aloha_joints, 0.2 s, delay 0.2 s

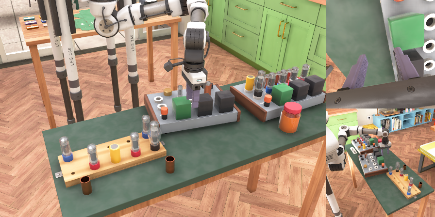R joints -62 104 92 101 77 85 67, 738 94 151, 0 0 -100, -96 27 0, 48. Torso joints 631. Base. Camera 1504 -473 729, -73 42 -54, 51 86 -1
[-1.078, 1.815, 1.610, 1.768, 1.337, 1.489, 1.167, 0.44, 0.631, 0.000, 0.000, 0.000]

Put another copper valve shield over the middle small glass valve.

[-0.818, 1.771, 1.669, 1.584, 1.371, 1.470, 1.097, 0.44, 0.631, 0.000, 0.000, 0.000]
